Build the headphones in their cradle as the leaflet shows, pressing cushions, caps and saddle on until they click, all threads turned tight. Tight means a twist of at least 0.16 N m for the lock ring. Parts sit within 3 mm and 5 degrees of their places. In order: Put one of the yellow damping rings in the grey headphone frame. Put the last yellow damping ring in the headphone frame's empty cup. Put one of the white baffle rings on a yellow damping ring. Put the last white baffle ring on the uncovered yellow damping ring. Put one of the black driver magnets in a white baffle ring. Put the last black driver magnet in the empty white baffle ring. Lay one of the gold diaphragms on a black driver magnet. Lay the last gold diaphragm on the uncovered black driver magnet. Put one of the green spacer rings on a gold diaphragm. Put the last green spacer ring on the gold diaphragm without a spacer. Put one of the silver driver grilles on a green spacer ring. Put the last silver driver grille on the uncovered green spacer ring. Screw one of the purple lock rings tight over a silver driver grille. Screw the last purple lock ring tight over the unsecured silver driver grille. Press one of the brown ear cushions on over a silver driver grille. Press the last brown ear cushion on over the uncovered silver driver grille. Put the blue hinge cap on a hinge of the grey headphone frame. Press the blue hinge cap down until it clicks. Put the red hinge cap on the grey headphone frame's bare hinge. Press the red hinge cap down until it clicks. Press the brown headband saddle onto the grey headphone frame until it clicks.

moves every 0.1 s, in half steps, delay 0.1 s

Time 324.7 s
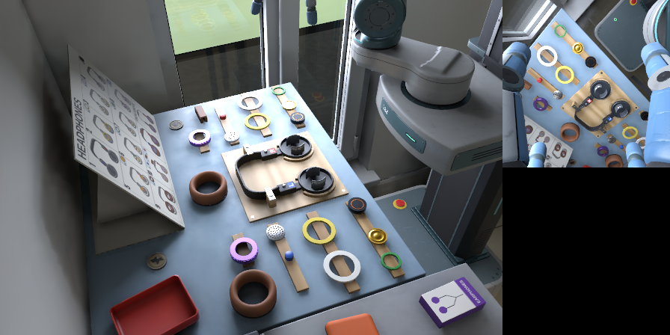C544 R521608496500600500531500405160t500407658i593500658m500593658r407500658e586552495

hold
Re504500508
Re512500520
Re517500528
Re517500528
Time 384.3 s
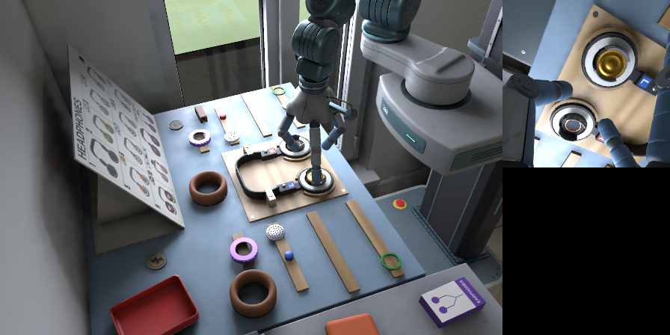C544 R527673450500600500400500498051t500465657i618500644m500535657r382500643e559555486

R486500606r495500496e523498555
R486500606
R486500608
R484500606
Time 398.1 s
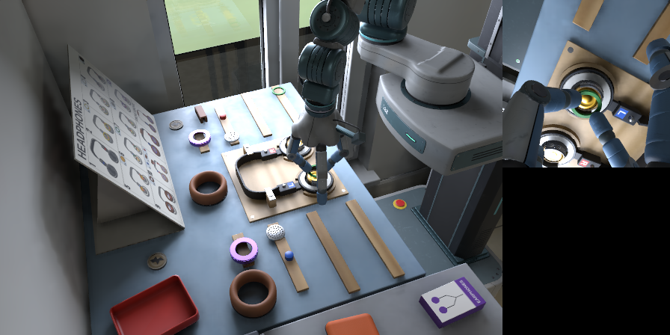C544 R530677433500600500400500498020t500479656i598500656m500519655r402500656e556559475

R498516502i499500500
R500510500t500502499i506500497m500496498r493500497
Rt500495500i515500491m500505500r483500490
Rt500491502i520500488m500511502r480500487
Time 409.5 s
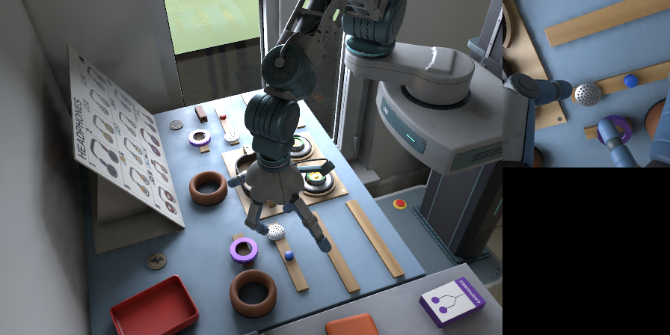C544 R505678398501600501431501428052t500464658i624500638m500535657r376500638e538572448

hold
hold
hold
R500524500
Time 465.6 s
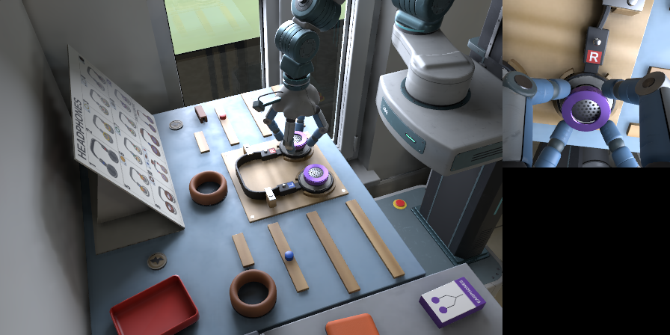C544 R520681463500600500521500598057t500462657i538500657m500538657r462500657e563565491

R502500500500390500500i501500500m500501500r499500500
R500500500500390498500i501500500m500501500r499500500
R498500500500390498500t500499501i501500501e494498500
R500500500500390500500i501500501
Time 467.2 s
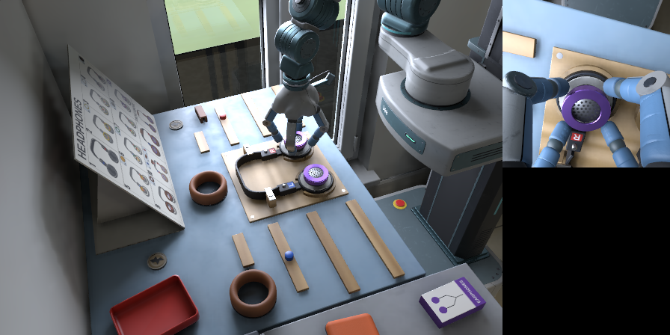C544 R520681463500600500487500401062t500460658i541500657m500540657r459500658e559562491

R500500500500398500500t500505500i495500500m500496500r506500499
R502500500500428500500
R502500500502462500500t500505500i495500500m500496500r506500500
R500500500502486500500t500500499i499500500m500496500r504500500
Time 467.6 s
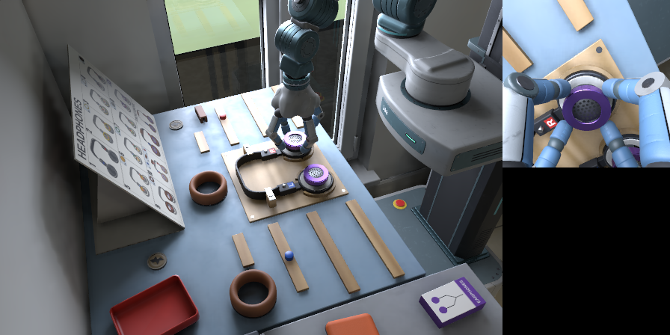C544 R520681463500600500553500415056t500463658i538500657m500538657r463500657e558561491

R500500500500504500500t500501500i499500500m500499500r501500500
R500500500500544500500t500506498i492500497m500493498r507500497e506504502
R500500500500586500500t500511497i484500495m500487496r514500495
R500500500500608500500t500513496i480500493m500482494r519500493
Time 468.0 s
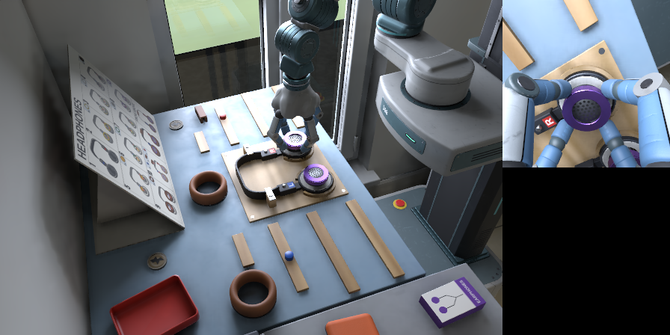C544 R520681463500600500548500412054t500464657i537500658m500537657r464500658e558561491

R500500500500612500500e506506502
R500500500500612500500t500512496m500483494
R500500500500612500500
R500500500500610500500
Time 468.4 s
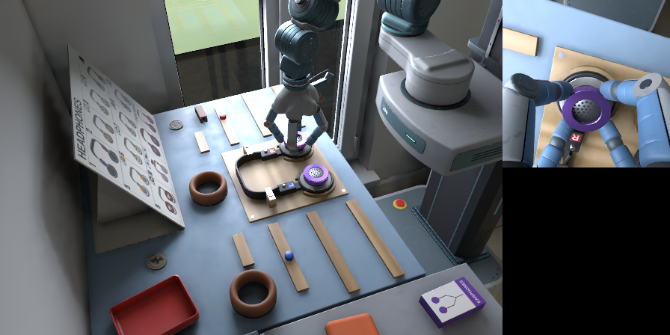C544 R520681463500600500471500404051t500465657i535500657m500535657r465500657e559562491

R500498500500610500500e506506502
R500500500500612500500
R500500500500612500500
R498500500500612500500
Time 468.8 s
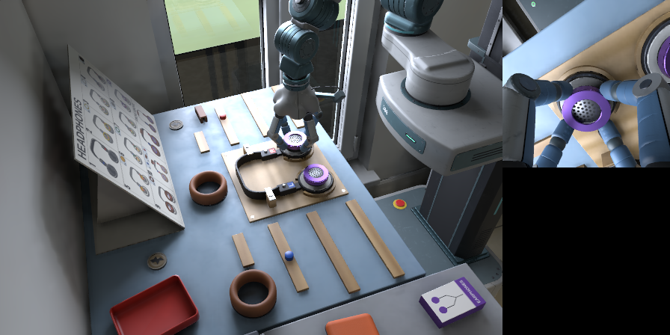C544 R520681463500600500411500455051t500465657i535500657m500535657r465500657e560563491

R498500500500612500500e506506502
R498500500500610500500
R498498500500610502500
R498500500500612500500
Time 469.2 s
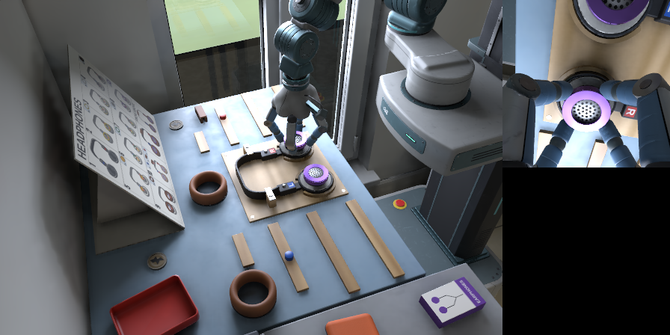C544 R520681463501600500406501534051t500465657i535500657m500535657r465500657e560564491

R498500500500612500500e510508502
R498500500500612500500
R498500500500612502500
R498500500500612500500
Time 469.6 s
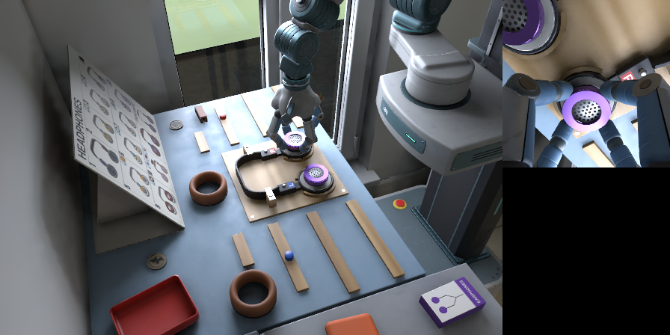C544 R520681463500600500460500592051t500465657i535500657m500535657r465500657e562565491

R498498500500610500500
R498500500500610500500e510510500
R498500500500604500500
R500498500500568502500
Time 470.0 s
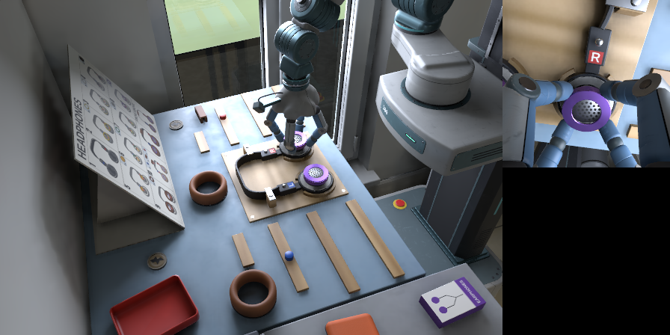C544 R520681463500600500539500592051t500465657i535500657m500535657r465500657e563566491

hold
hold
hold
hold
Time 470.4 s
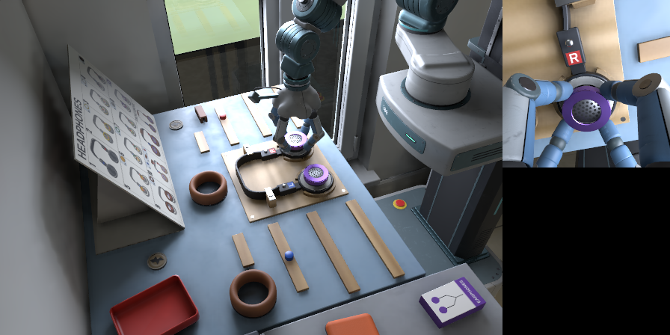C544 R520681463499600500564501577051t500465657i535500657m500535657r465500657e564566491

R498500500500502500500t500509497i487500495m500487495r514500495
R498500500500506500500t500503499i495500499m500496499r505500499
Rt500499500i501500500m500501500r499500500
R500498500500494500500t500497500i503500500m500503500r497500500
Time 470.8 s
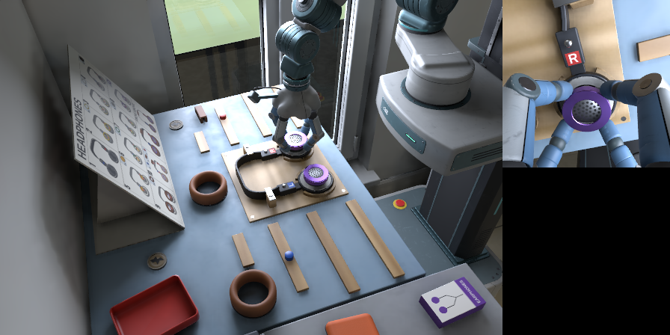C544 R520681463500600500566501575052t500465657i536500657m500536657r464500657e564566491

R500500500500456500500t500496500i504500500m500503500r496500500
R500500500500416500500
R500500500500394500500
R500500500500390500500t500499500m500501500e496498500
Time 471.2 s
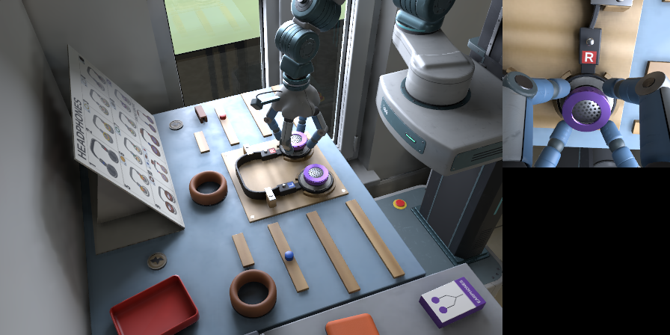C544 R520681463500600499531501595059t500461657i539500657m500539657r461500658e563566491

R500500500500390500500t500499500r499500500
R502500500500390500500m500501500
R500500500500390500500
R500500500502390500500
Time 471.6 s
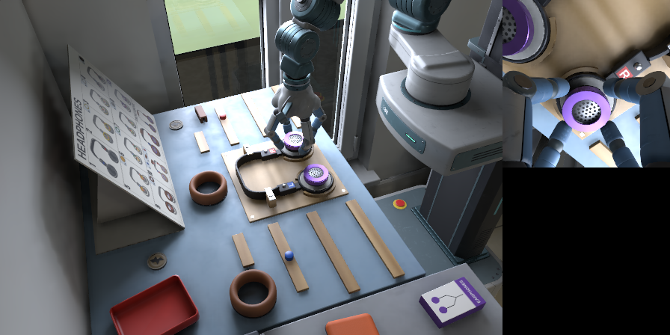C544 R520681463500600499453501588061t500460657i540500657m500540657r460500658e562565491

R500500500502390500500e494500496
R498500500500390500500
R500500502500390498500
R500500500500390498500
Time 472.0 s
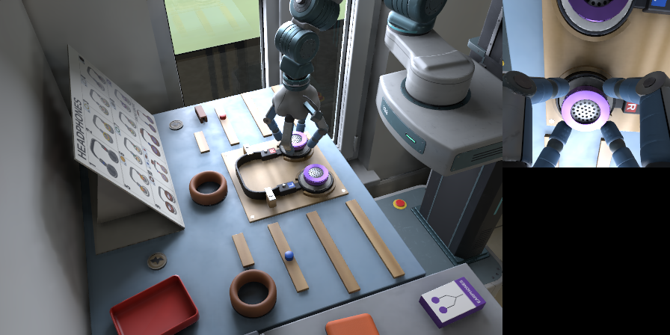C544 R520681463500600500404500527062t500460657i540500657m500540657r460500658e561564491

R500500498500390500500e498500498
R500500500500390500500
R502500502500390500500
R500500500500390500500
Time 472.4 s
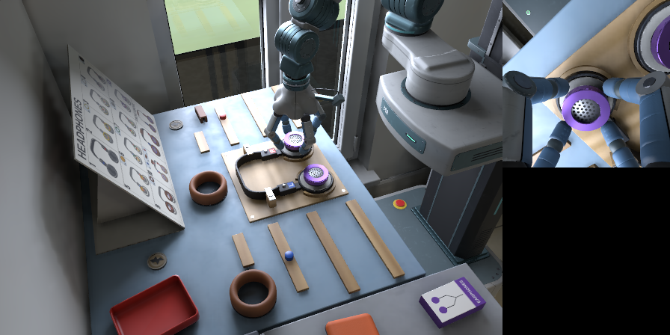C544 R520681463500600500414500449062t500460657i540500657m500540657r460500658e560563491

R500500498500390500500
R500500500500390500500e500500500
R498500500500390500500
R500500500500390500500
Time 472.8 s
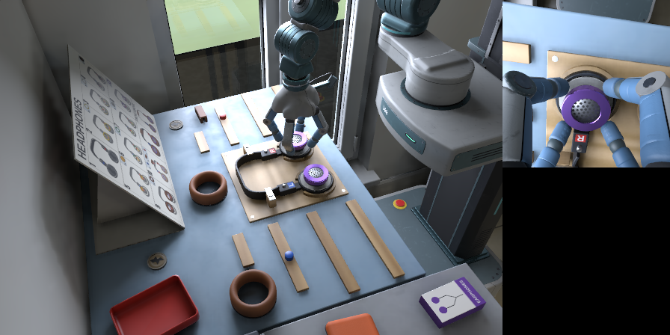C544 R520681463500600500477500403062t500460657i540500657m500540657r460500658e558562491

R500500498500390500500
R500500500500396500500t500504500i495500500m500495500r505500500
R500498502500428500500
R500500500502462500500t500504500i495500500r505500500
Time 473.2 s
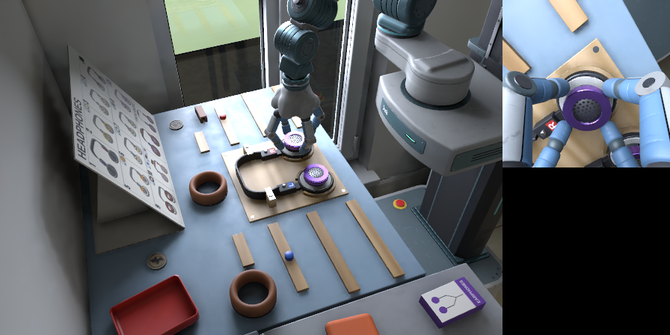C544 R520681463500600500550500413058t500462657i538500657m500538657r462500658e557561491

R500500500502486502500t500504500i500500499m500496500r504500500
R500500500500504502500t500503499i493500498m500494498r507500498
R500500500500546500500t500508497i485500495m500487495r513500495e508506502
R500500500500586500500t500511496i480500493m500481493r518500493
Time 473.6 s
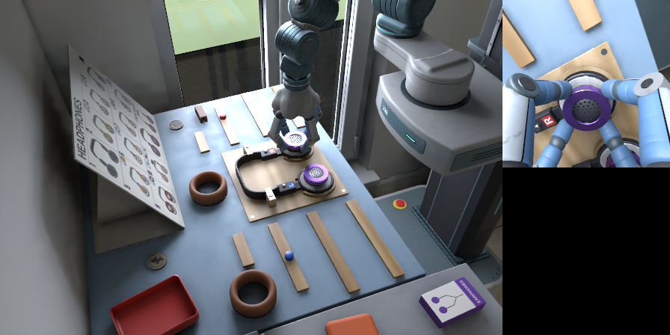C544 R520681463500600500554500416052t500464657i536500657m500536657r465500658e557561490

R500500500500608500500
R500500500500612500500
R500500500500612500500m500483494
R500500500500612500500e508504504
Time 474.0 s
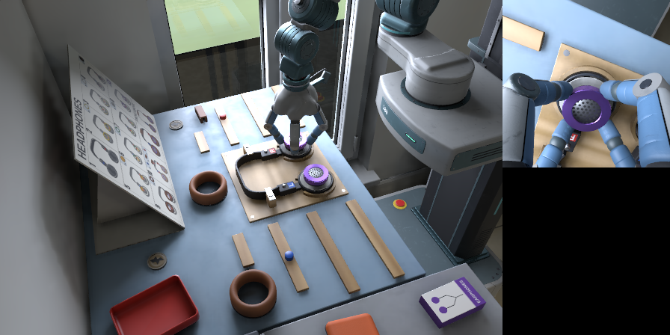C544 R520681463500600500481500402051t500465657i535500657m500535657r466500657e558562490

R500500500500610500500
R500500500500610500500
R500500500500612500500
R500500500500612500500e506506502
